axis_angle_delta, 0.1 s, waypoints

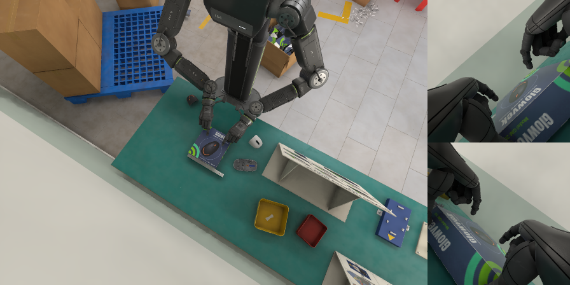R 486 99 831, 59 26 -77, 70 31 64, 51, tips 14 -5 103, 13 80 104, 6 36 63, -9 34 56, -18 33 51. L 488 208 831, 62 -12 -77, -76 14 -63, 49, tips 13 3 104, 13 -81 105, 5 -37 62, -8 -33 56, -18 -33 50. Base. Camera 783 312 1776, -26 -16 -95, -51 86 -1

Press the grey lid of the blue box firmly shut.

right position: 1.5 -0.1 0.0; rotation: 0.34 -0.51 0.79 0.3; gripper: 3.8; thumb: -0.2 0.5 0.0; index: 0.0 0.0 0.0; middle: 0.0 0.0 -0.1; ring: 0.1 -0.1 -0.1; little: 0.0 0.0 0.0
left position: 1.4 0.0 0.1; rotation: 0.03 -0.99 -0.12 0.8; gripper: 3.8; thumb: -0.3 -0.9 0.0; index: 0.0 0.0 0.0; middle: 0.0 0.0 0.0; ring: 0.0 -0.1 0.0; little: 0.1 0.0 0.0
base: 0.0 0.0 0.0
